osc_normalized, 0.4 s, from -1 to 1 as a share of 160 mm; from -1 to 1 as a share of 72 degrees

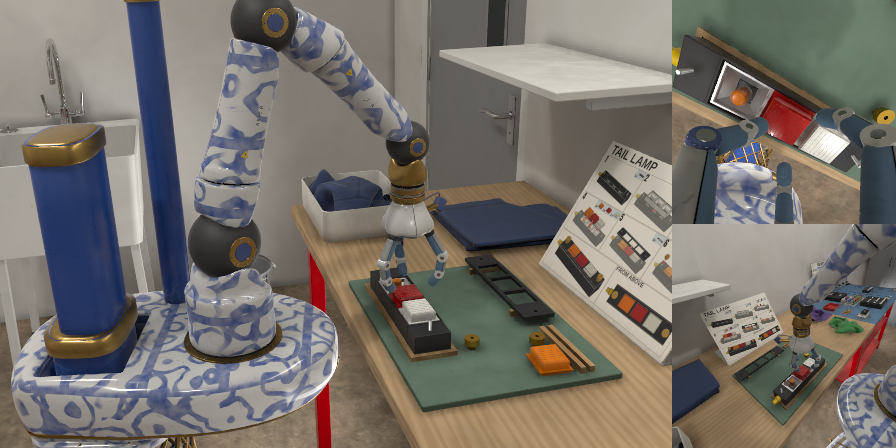R 359 158 99, 0 1 -100, 24 -97 -1, 61, tips 0 -26 146, 39 23 146, -39 23 146. Base. Camera 243 -1056 676, -1 93 -36, 100 0 -3

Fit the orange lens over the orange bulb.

[0.000, 0.000, 0.000, 0.000, 0.000, 0.000, 0.23, 0.000, 0.059, -0.007, 0.000, 0.000, 0.000, 0.000, 0.000, 0.000, 0.000, 0.000, 0.000]
